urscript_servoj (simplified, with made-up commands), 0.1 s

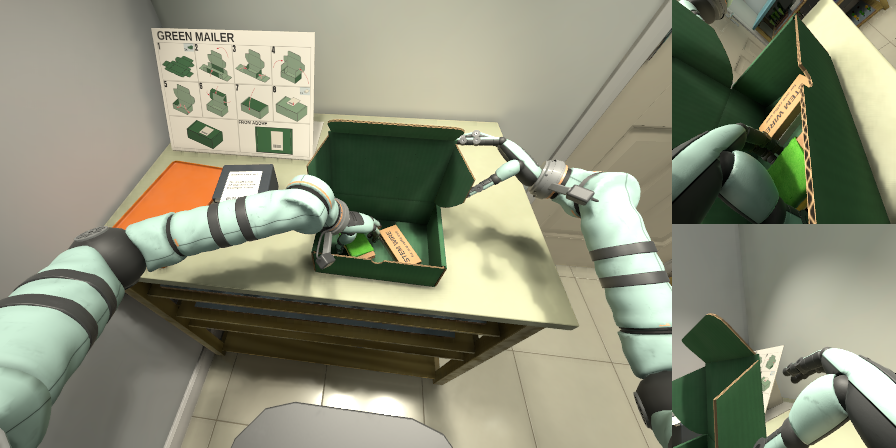R joints 36 37 -4 88 130 -63 6, 563 -164 995, -7 93 -37, 84 25 48, 81, tips 12 -10 103, 18 88 105, 3 89 105. L joints 60 39 -57 106 69 -72 33, 486 14 834, 9 5 -99, -51 86 -1, 64, tips 11 -1 104, 17 -80 105, 3 -76 105. Torso joints 213. Base. Head 7 43. Camera 155 9 1328, 61 9 -79, 12 -99 -2
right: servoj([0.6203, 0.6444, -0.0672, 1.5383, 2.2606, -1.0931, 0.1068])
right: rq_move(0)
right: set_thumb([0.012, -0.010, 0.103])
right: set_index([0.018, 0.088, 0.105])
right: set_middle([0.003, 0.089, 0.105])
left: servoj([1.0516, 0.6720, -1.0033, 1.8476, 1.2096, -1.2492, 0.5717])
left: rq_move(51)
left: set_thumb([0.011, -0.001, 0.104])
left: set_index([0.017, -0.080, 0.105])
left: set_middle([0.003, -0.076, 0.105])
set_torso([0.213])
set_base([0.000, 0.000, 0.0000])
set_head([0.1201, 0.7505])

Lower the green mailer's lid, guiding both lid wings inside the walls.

right: servoj([0.6243, 0.6431, -0.0663, 1.5362, 2.2586, -1.0940, 0.1011])
right: set_thumb([0.013, -0.010, 0.103])
right: set_index([0.018, 0.089, 0.105])
left: servoj([1.0413, 0.6688, -1.0098, 1.8327, 1.2016, -1.2383, 0.5563])
left: rq_move(99)
left: set_thumb([0.013, -0.006, 0.104])
left: set_index([0.018, -0.076, 0.105])
left: set_middle([0.004, -0.075, 0.105])
set_base([0.000, 0.000, 0.0001])
